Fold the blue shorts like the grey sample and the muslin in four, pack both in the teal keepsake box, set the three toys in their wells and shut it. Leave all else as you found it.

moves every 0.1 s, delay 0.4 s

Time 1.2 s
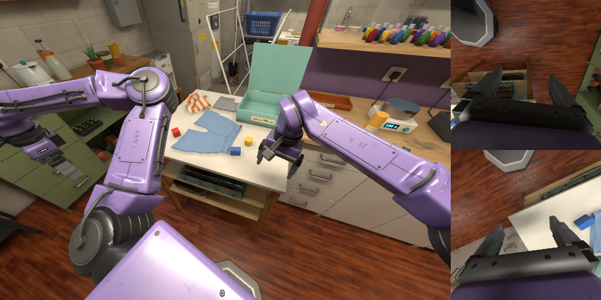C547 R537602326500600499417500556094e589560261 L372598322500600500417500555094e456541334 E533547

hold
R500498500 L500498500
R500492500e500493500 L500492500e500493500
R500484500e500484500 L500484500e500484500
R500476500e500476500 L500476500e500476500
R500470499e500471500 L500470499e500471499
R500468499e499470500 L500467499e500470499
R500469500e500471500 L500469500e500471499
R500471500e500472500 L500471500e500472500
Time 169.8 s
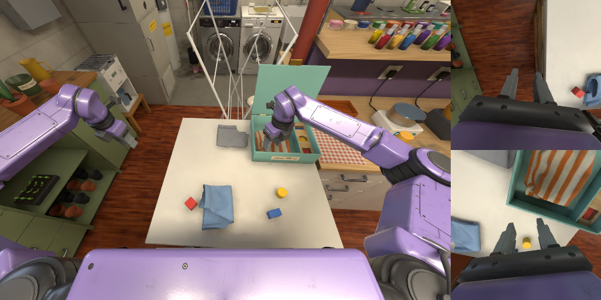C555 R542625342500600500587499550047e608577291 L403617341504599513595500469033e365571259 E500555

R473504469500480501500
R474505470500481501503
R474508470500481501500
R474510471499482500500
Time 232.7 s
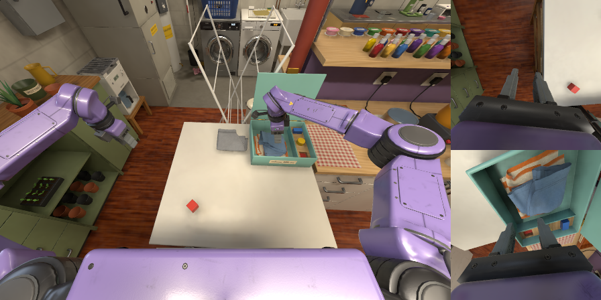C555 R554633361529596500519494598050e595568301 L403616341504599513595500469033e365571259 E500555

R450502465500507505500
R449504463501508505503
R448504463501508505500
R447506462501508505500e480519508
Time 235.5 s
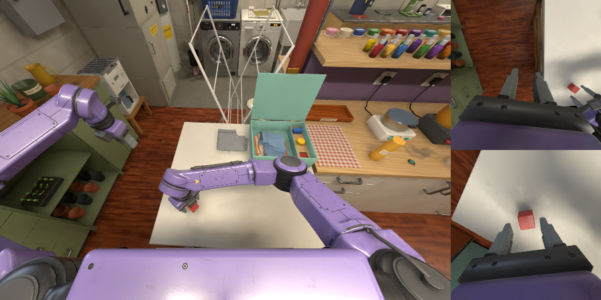C555 R461657295501600500566500575057e544603303 L403617341504599513595500469033e365571259 E500555

R501504500
R503508500500500500497
R504512501
R503512501500500500495
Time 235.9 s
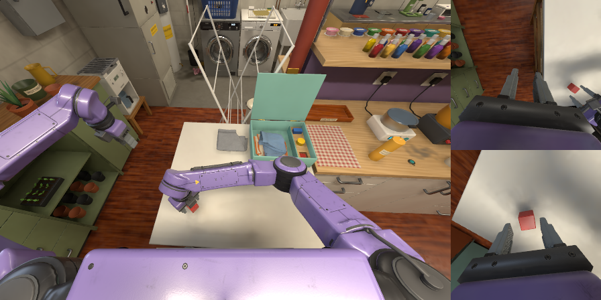C555 R461658295500600500566500575057e544603303 L403617341504599513595500469033e365571259 E500555

R502512501
R501512500500500500495
R500513500
R500512500
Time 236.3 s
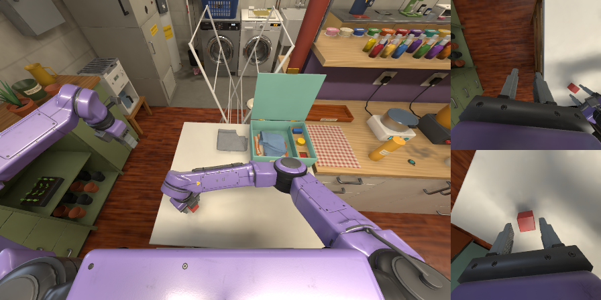C555 R461660295500600500566500575050e545604302 L403617341504599513595500469033e365571259 E500555

R500509500
hold
hold
R500500500500500500492
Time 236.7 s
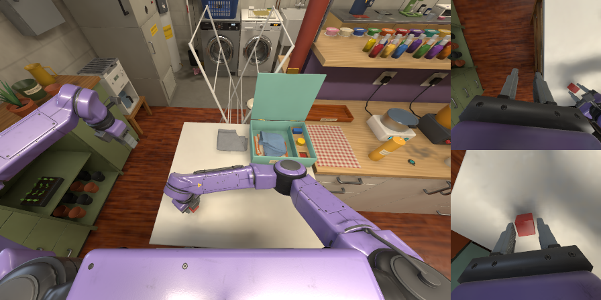C555 R462665295500600500566500575046e545607301 L403617341504599513595500469033e365571259 E500555

hold
hold
hold
R501500500500500500463
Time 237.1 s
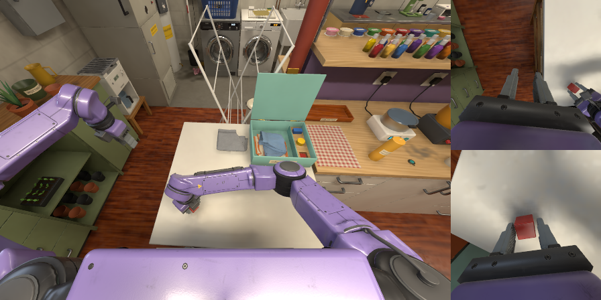C555 R462666295500600500566500575046e545607301 L403617341504599513595500469033e365571259 E500555

hold
hold
hold
hold
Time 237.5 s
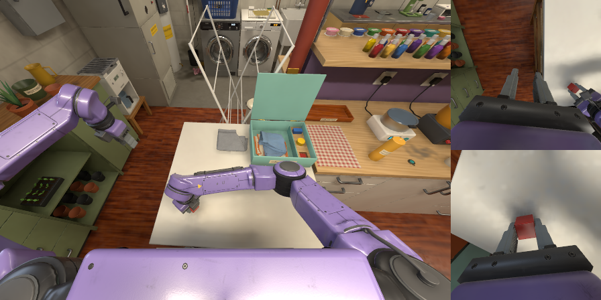C555 R462666295500600500566500575035e545607301 L403617341504599513595500469033e365571259 E500555

hold
R500495500
R501490500
R502486501
R504485502
R505485502
R506485503
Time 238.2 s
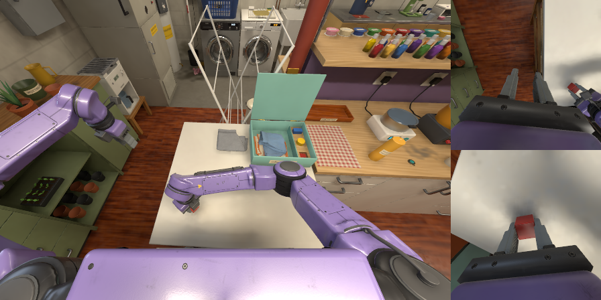C555 R462666295500600500566500575035e545607301 L403617341504599513595500469033e365571259 E500555

R509485504500498500500
R512485505500496500500
R517484508500495500500
R522483510500494500500
